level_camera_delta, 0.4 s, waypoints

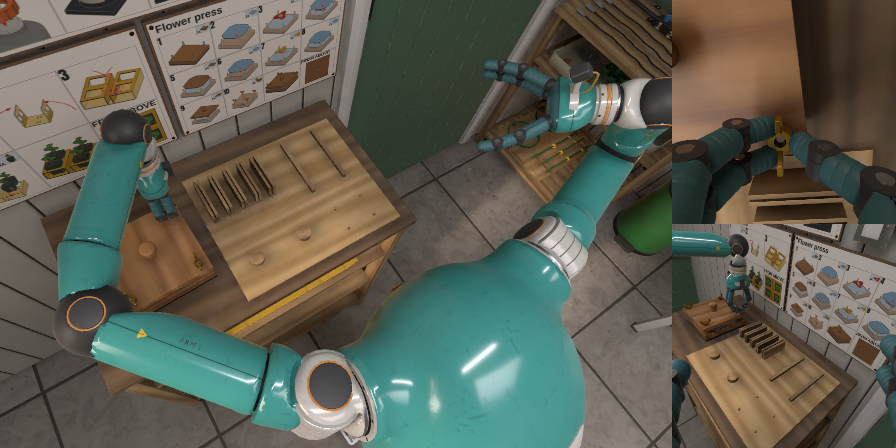R 304 502 472, -92 34 20, 15 -15 98, 126, tips 0 -75 146, 12 74 147, -12 74 147. L -279 805 417, 1 100 -4, -40 4 92, 6, tips 0 12 145, 12 -12 146, -12 -10 146. Base. Camera 892, 9 89 44, 99 -10 0

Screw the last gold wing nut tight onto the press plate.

R499501500 L501501500499560500494t500490496i500509497m500507498 B499500500
